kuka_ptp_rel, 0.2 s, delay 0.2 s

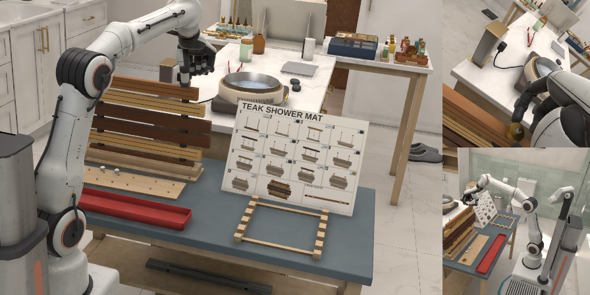R joints 13 13 70 -11 71 -35, 702 -93 314, 0 -1 -100, 100 2 0, 16, tips 17 40 155, 33 90 156, 9 64 98, -14 59 88, -31 58 79. Torso joints 284. Base. Camera -881 -624 856, 88 23 -41, 28 -96 7

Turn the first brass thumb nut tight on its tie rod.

GRIP(0.0)
SET_thumb({thumb_x 5.9, thumb_y 8.3, thumb_z -1.3})
SET_index({index_x -5.1, index_y -7.6, index_z -2.3})
